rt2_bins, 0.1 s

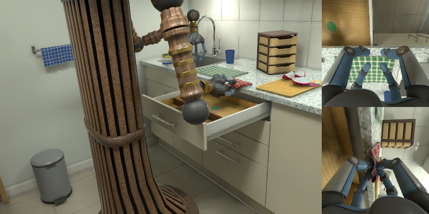R 628 -42 923, 99 1 -17, 12 -71 69, 8, tips 0 -15 173, 11 2 171, 2 12 172, -12 -2 172. L 638 315 1028, 0 0 -100, -71 71 0, 50, tips 0 35 179, 35 0 179, 0 -35 179, -34 0 179. Base. Camera -528 -1170 1413, 47 81 -35, 84 -53 -8

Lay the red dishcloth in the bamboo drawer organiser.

0 129 128 128 128 128 128 255 128 128 128 128 128 128 128 128 128 128 128 128 128 128 128 128 128 128 190 128 128 128 128 128 128 128 128 128 128 128 128 128 128 128
